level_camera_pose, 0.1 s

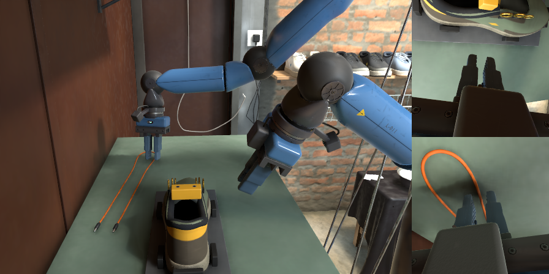R -165 409 974, -3 99 -17, 98 0 -20, 18. L 75 277 537, -42 87 26, 7 -26 96, 12. Base. Camera 431, 0 34 94, 100 0 0
R459602493497599483598500480018 L519569384458587526507474596012 B500500500

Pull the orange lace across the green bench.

R459604493497599483598500480018
